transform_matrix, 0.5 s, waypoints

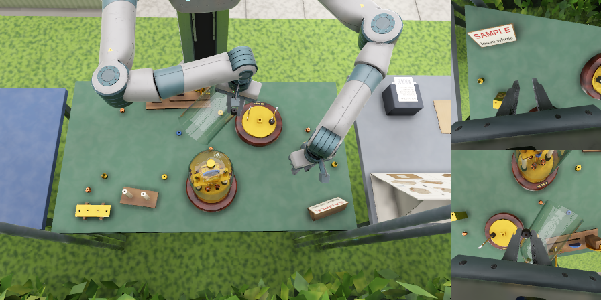R 507 45 210, 3 -2 -100, -44 -90 1, 23. L 720 247 127, 0 0 -100, 16 -99 0, 33. Base. Camera 987 -85 1189, -33 8 -94, 14 99 3
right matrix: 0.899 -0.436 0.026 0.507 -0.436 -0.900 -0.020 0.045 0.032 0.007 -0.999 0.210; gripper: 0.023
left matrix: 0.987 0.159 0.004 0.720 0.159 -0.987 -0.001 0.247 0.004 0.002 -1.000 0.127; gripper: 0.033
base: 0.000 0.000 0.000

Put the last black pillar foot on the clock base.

right matrix: 0.899 -0.436 0.032 0.472 -0.436 -0.900 -0.018 0.112 0.036 0.002 -0.999 0.219; gripper: 0.000
